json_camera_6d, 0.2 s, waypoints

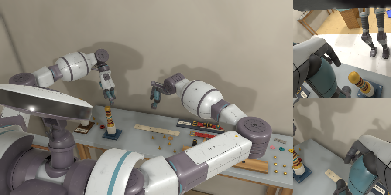R 29 31 1434, -37 77 52, -4 -57 82, 29, tips 24 24 133, 25 93 135, 9 54 93. L -219 15 1516, 5 83 56, -47 -47 75, 39, tips 24 -18 144, 22 -99 145, 9 -55 89. Camera 1934, -7 -82 -57
{"right": {"position": [0.029, 0.031, 1.434], "rotation": [-0.930, -0.281, -0.239, -0.038, -0.572, 0.819], "gripper": 0.029, "thumb": [0.024, 0.024, 0.133], "index": [0.025, 0.093, 0.135], "middle": [0.009, 0.054, 0.093]}, "left": {"position": [-0.219, 0.015, 1.516], "rotation": [-0.882, 0.300, -0.364, -0.469, -0.473, 0.746], "gripper": 0.039, "thumb": [0.024, -0.018, 0.144], "index": [0.022, -0.099, 0.145], "middle": [0.009, -0.055, 0.089]}}

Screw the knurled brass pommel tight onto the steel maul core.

{"right": {"position": [0.029, 0.031, 1.434], "rotation": [-0.930, -0.281, -0.238, -0.037, -0.572, 0.819], "gripper": 0.029, "thumb": [0.024, 0.024, 0.134], "index": [0.025, 0.093, 0.135], "middle": [0.009, 0.054, 0.092]}, "left": {"position": [-0.215, 0.000, 1.514], "rotation": [-0.803, 0.370, -0.468, -0.594, -0.423, 0.684], "gripper": 0.038, "thumb": [0.020, -0.018, 0.144], "index": [0.022, -0.099, 0.146], "middle": [0.009, -0.054, 0.092]}}
